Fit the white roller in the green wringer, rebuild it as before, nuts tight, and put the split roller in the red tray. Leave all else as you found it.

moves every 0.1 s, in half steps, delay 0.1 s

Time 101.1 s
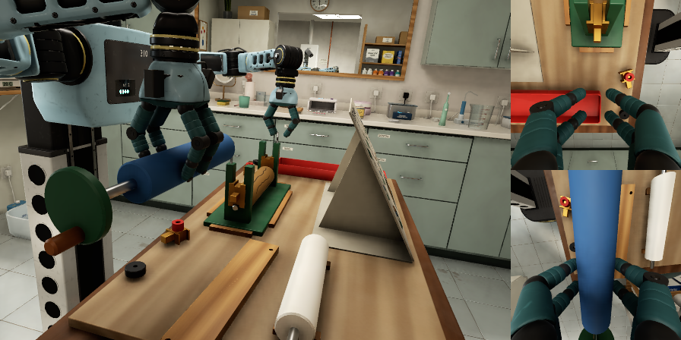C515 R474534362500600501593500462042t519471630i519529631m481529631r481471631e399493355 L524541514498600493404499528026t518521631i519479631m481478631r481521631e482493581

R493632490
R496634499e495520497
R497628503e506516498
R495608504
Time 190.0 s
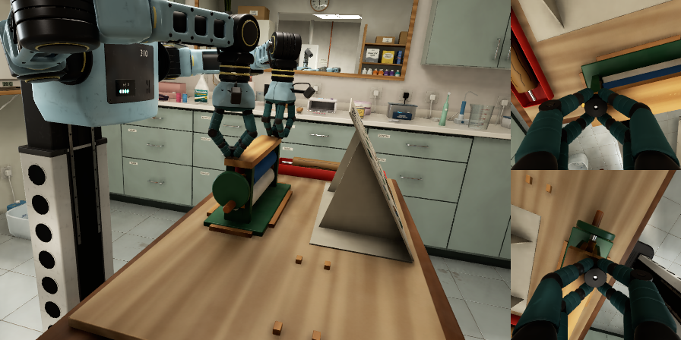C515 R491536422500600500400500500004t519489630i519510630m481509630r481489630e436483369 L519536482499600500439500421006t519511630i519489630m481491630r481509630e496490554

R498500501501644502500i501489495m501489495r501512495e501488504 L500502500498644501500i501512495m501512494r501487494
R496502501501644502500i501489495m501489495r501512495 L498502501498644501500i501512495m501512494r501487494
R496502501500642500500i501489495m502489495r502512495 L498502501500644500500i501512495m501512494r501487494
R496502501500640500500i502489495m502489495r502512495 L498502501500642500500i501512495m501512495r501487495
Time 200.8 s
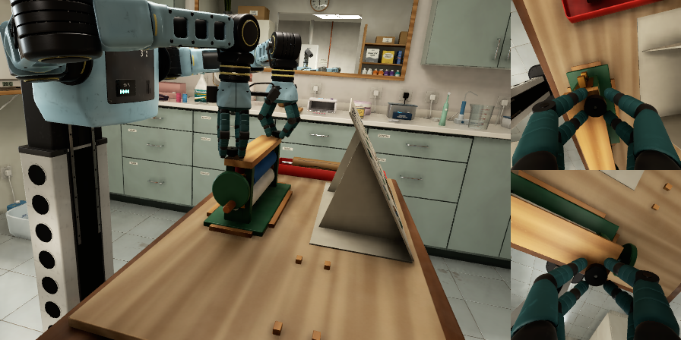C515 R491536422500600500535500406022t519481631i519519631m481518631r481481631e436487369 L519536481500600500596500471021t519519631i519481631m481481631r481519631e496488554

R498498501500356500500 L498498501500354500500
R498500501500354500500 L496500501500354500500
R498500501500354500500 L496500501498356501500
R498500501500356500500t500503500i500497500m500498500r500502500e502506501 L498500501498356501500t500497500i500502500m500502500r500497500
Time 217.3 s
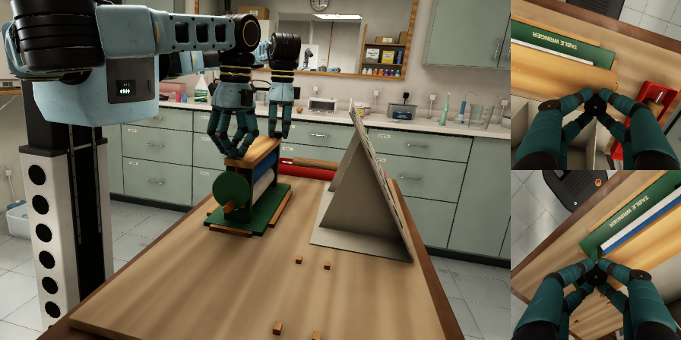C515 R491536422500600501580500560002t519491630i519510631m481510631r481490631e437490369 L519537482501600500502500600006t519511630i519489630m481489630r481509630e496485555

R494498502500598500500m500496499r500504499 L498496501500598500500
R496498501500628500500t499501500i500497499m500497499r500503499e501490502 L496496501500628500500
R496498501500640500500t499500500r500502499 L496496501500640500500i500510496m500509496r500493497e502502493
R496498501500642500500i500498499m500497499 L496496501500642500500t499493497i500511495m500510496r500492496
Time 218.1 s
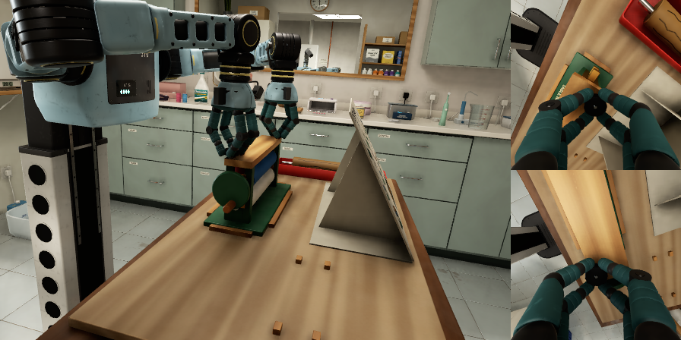C515 R491536422500600501575500434003t519491631i519511631m481511631r481490631e436488369 L519537481500600500598500518006t519511630i519489630m481490630r481509630e496487554

R496498499500644500500 L497496503500644500500
R496498499500644500500m500498499 L497496503500644500500
R494500502501644502500 L497496503502644499500
R494500502501644502500 L499496502502644499500
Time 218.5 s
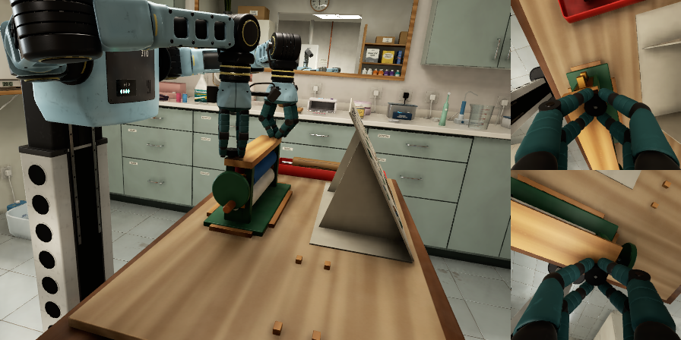C515 R491536422500600501502501400003t519490631i519510631m481510632r481489631e436487368 L519537481500600500580500440005t519511630i519489630m481490630r481509630e496488554

R494500502501644502500e501492502 L499496502500644500500
R494498502498644501500 L499496502500644500500
R494498502498644501500 L499496502500644500500e501498496
R496500501500644500500 L499496502500644500500
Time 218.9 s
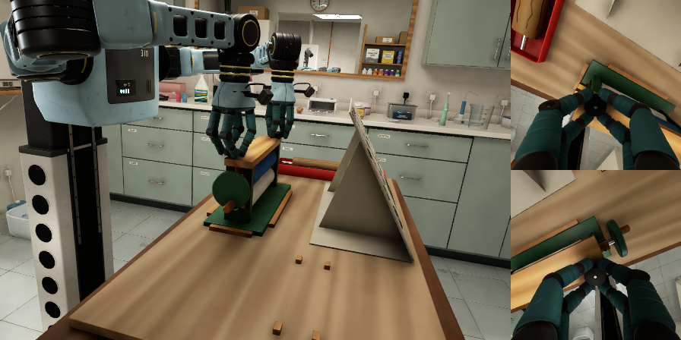C515 R491536422500600500427500431003t519490631i519510631m481510631r481489632e436485369 L519537481500600500509500400005t519511630i519489630m481490630r481509630e496490554

R496500501501644502500t500501499e501488504 L499496502500644500500
R496500501501644502500 L499496502500644500500
R496498501501644502500i500501500 L499496502500646500500
R496498501500644500500t500503499 L498496501500646500500m500507496r500488494
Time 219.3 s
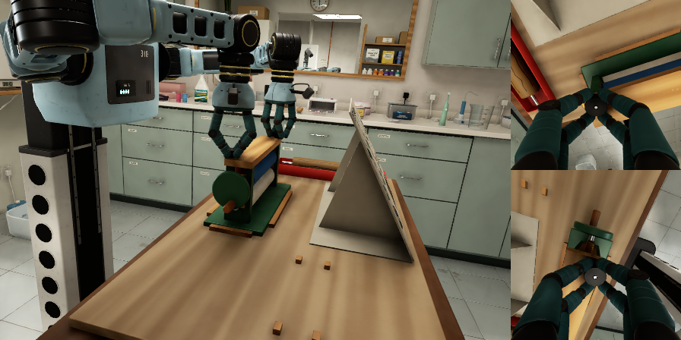C515 R491537422500600500400500506003t519489631i519508631m481510631r481490631e435484369 L519537482500600501433500426004t519509630i519488630m481493629r481509630e496490554

R496498501500636500500t500505499i500500499m500496499r500503499 L498496499500636500500t499493497i500513495m500508496r500487494
R496498501500496500500i500499499m500494498r500503499 L496498501500496500500
hold
Ri500497499r500504498
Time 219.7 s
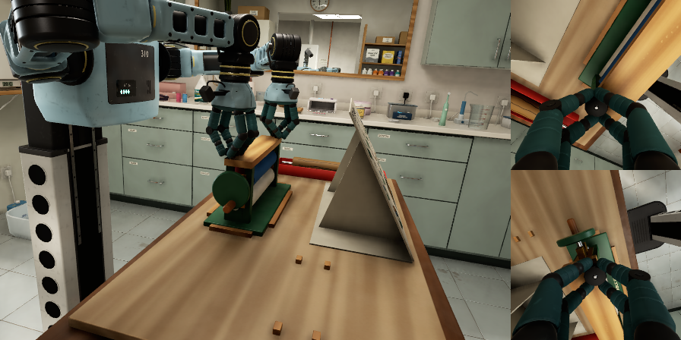C515 R491536422500600501412500548005t519489631i519510631m481510631r481489632e435483369 L519537482500600500408500462000t521505629i519491629m481497628r481507630e496491554

Rm500496499r500507498
hold
Rt499502499m500499499r500507498 Lt498495499i500509497m500506498r500492497
Rt499501499i500496499r500506498 L496498501500532500500t498496499i500507497m500505498r500494497
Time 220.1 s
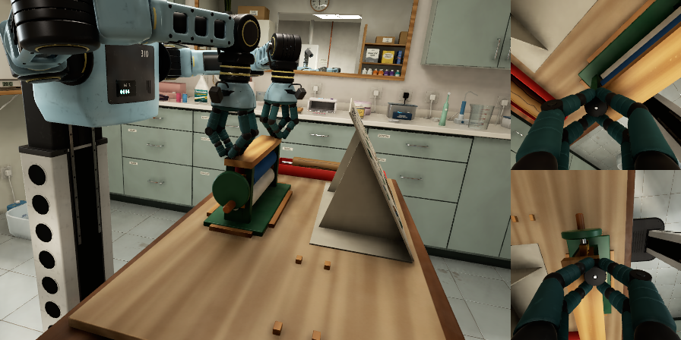C515 R491536422500600501406500535004t520491631i519511631m481508631r481488632e436484369 L519537482500600501414500449000t520507629i519492629m481495628r481505629e497491554

Rm500500499 L498498501500576500500t498497499i500506498m500504499r500495498
Rt499501500i500497499r500505498 L498498501500616500500t499499499i500505498m500502499r500497498
L498498499500636500500t498501500i500503499m500498501r500498499
Rt499501500 L498498499500642500500t498502501
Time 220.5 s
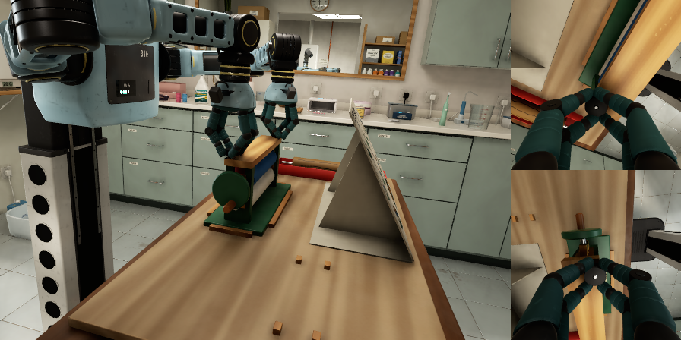C515 R491536422500600501406500535005t520490631i519512631m481509631r481487632e435484369 L519537482500600501401500489000t521503628i519489631m481499627r481509630e497491554

L496498499500644500500t498504502i500504499m500493503r500497499e501496496
L496498501500464500500
hold
L496500501
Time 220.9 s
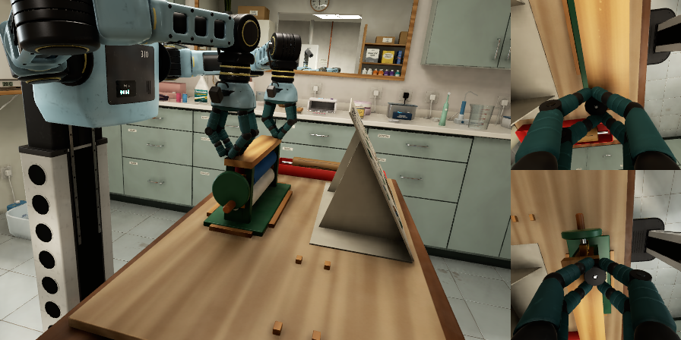C515 R491536422500600501406500535005t519490631i519512631m481509631r481487632e436484369 L519537482500600500405500530000t521502628i519489631m481500627r481509631e496491554

hold
hold
Ri500498500m501500500r500503499 Lt499503501i500501499m500497502r500501500
Rt500501500i500499500r500501500 Lt499507501i500496500m500491502r500506501
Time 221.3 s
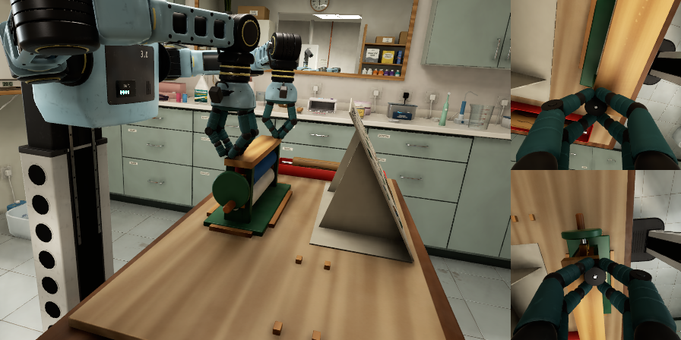C515 R491536422500600501406500535005t519490631i519512631m481509631r481487632e436484369 L519537482500600501400500504000t520507630i519491631m481495628r481507630e496491554

Rt500498500i500502500m500502500r500498500 Lt499513501i500489500m500485502r500513501
Rt500496500i500504500m500504500r500496500 Lt499515501i500486500m500482502r500516501
Rt499489499i500510499m500510500r500491499 Lt499513501i500486501m500483503r500515501
Rt499485500i500511500m500516500r500488499 Lt499507500i500489500m500490501r500508500
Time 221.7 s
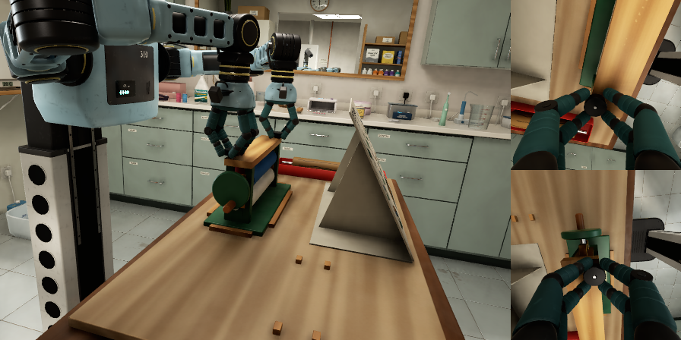C515 R491536422500600501406500534010t520488631i519514632m481511631r481484632e436484369 L519537482500600501400500504021t519519631i519482631m481482630r481518631e496491554

Rt499487499m500511500 Lt499504500i500496500m500496500r500505500
Rt500495500i500504500m500506500r500496499 Li500499500m500499500
Rr500501500 Lt500501500m500501500r500499500
Rt500502500r500502500 Lt500496500i500506499m500506499r500493499
Lt500492498i500511497m500512497r500487497
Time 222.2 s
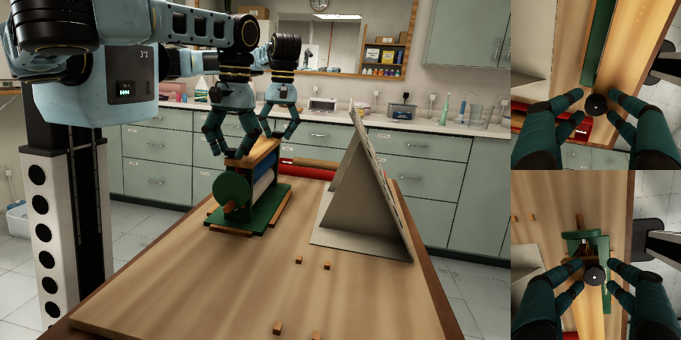C515 R491536422500600501406499534031t519475631i519523631m481523631r481475631e436484369 L519537482500600501400500504032t518524631i519476631m481476631r481524631e496491554

Lt500490497i500514495m500515495r500485495
R498492501t500489500i500512500m500511500r500489500 L498490501t500494498i500509497m500510497r500490497
R498478501t500486500i500515500m500515500r500486500 L498472501t500506501i500496501m500495501r500505501
R491456499t500487500 L488448508t500518502i500481503m500479503r500521503
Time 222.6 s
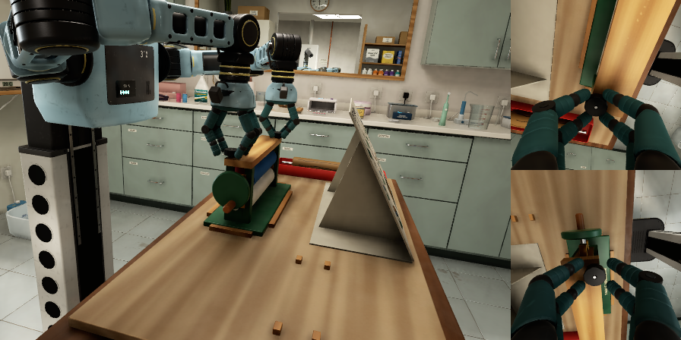C515 R491536422500600501406499534033t519475631i519524631m481524631r481475631e436484369 L519537482500600501400500504014t518516629i519486628m481489627r481511628e496491554

R477432494 L468426524t500521502i500476503m500474503r500527503
R459416488 L444414542m500479502
R437410479r500498500 L424412559e475462556
R422412476 L412416569e468462566
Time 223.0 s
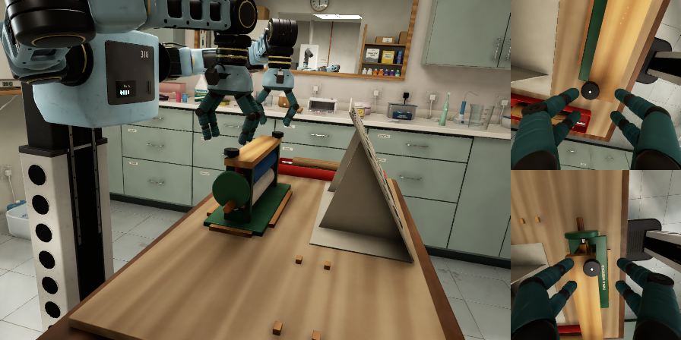C515 R488527421500600501406500535058t519462631i519537631m481537631r481463631e433481368 L516526485500600500400500504052t518535631i519467631m481467631r481533631e495487557

R417418473 L409422572e464462566
R423428475 L417432565e461460558
R441444478 L432446552e466466546
R460462485 L452462535e476476530
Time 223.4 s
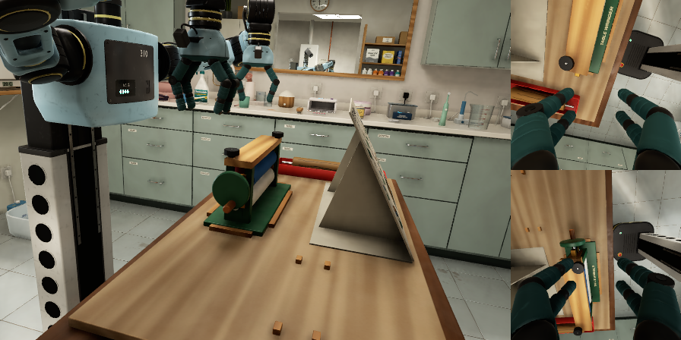C515 R474512417501600501406500535059t519462631i519537631m481538631r481462631e422476363 L500512497501600500400501504059t518538631i519462631m481462631r481538631e488479570

R477480492 L473480521
hold
hold
hold
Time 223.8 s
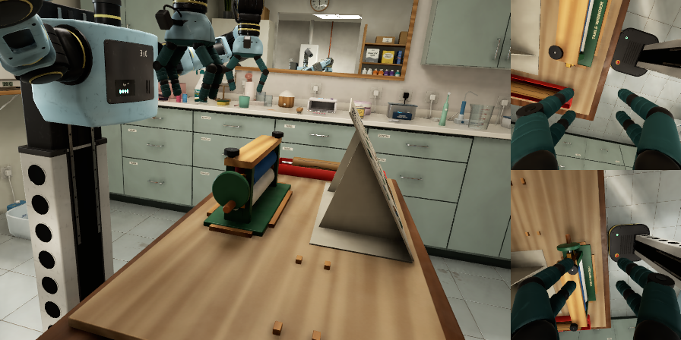C515 R471508415500600501406500534059t519462631i519537631m481538631r481462631e420476362 L496508500500600500400500504059t518538631i519462631m481462631r481538631e486477572

hold
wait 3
R500500500
hold
R498500501
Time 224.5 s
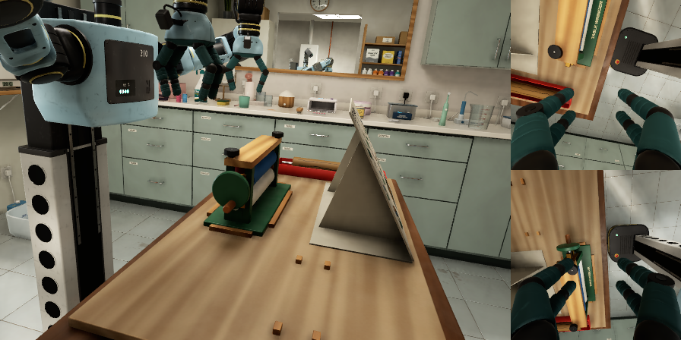C515 R471508415500600501406499534059t519462631i519537631m481538631r481462631e420476362 L496508500500600501400500504059t518538631i519462631m481462631r481538631e486477572

L496500501
hold
hold
L498500501
hold
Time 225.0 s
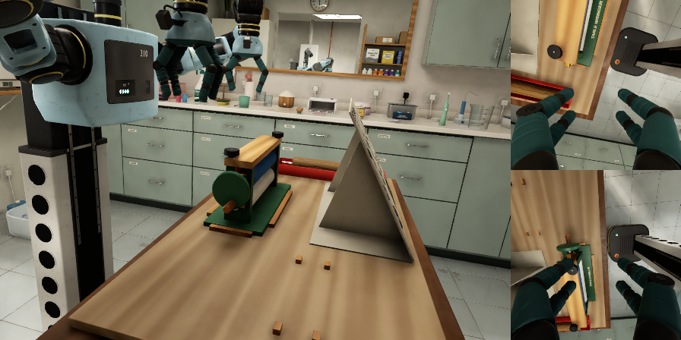C515 R471508415500600501406499534059t519462631i519537631m481538631r481462631e420476362 L495509500500600501400500504059t518538631i519462631m481462631r481538631e486477572

hold
hold
hold
hold
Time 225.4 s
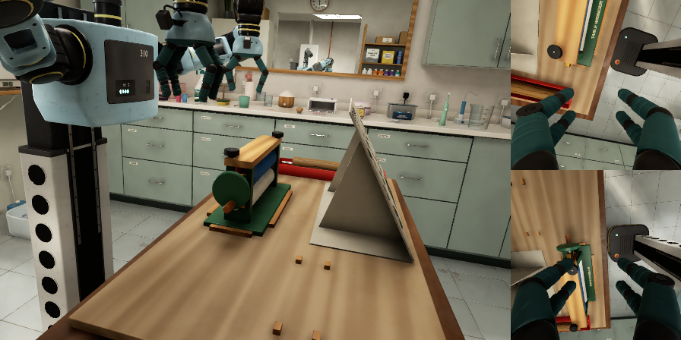C515 R471508415500600501406499534059t519462631i519537631m481538631r481462631e420476362 L496509500500600501400500504059t518538631i519462631m481462631r481538631e486478572

hold
hold
hold
hold
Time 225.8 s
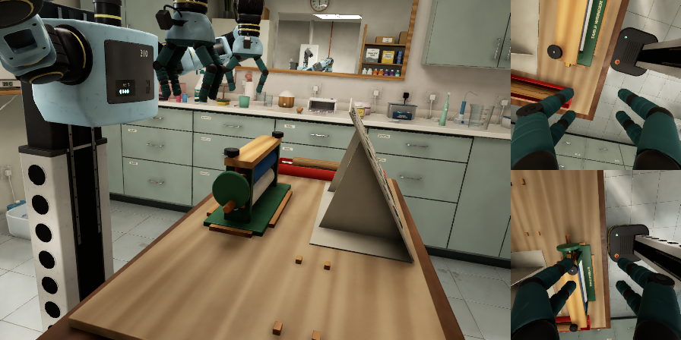C515 R471508415500600501406499534059t519462631i519537631m481538631r481462631e420476362 L496509500500600501400500504059t518538631i519462631m481462631r481538631e486478572

done
